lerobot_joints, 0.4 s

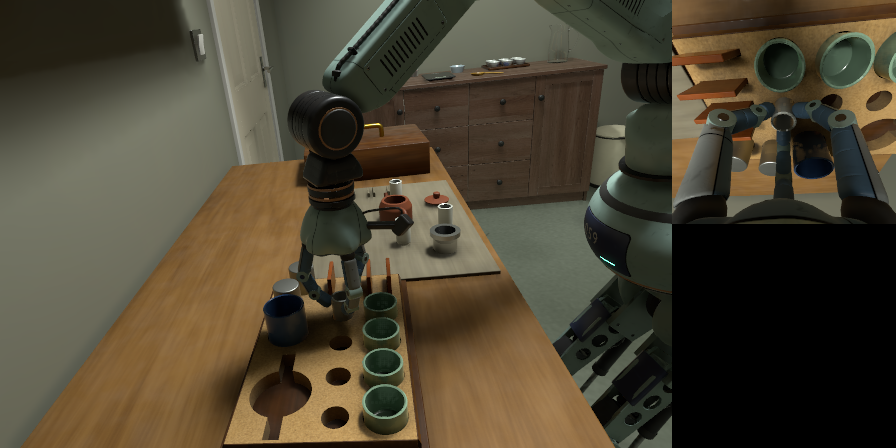R joints -22 44 76 -6 52 -26, 546 225 67, 2 -1 -100, 62 78 0, 24, tips 0 -20 146, 17 9 146, -18 10 146. Torso joints 255. Base. Camera 520 782 437, 3 -91 -41, -99 1 -11
{"j1.pos": -22.1, "j2.pos": 43.7, "j3.pos": 75.8, "j4.pos": -5.6, "j5.pos": 51.5, "j6.pos": -26.1, "grip.pos": 17, "thumb_x.pos": 0.0, "thumb_y.pos": -20.2, "thumb_z.pos": 145.7, "index_x.pos": 16.9, "index_y.pos": 9.5, "index_z.pos": 145.7, "middle_x.pos": -18.2, "middle_y.pos": 9.8, "middle_z.pos": 145.5, "t1.pos": 255.3, "forward.pos": 0.0, "left.pos": 0.0, "turn_left.pos": 0.0}

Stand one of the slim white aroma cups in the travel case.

{"j1.pos": -22.1, "j2.pos": 43.5, "j3.pos": 75.8, "j4.pos": -5.6, "j5.pos": 51.7, "j6.pos": -26.1, "grip.pos": 22, "thumb_x.pos": 0.0, "thumb_y.pos": -25.1, "thumb_z.pos": 146.0, "index_x.pos": 21.2, "index_y.pos": 11.7, "index_z.pos": 146.0, "middle_x.pos": -21.4, "middle_y.pos": 12.0, "middle_z.pos": 145.8, "t1.pos": 255.3, "forward.pos": -0.1, "left.pos": 0.0, "turn_left.pos": 0.0}
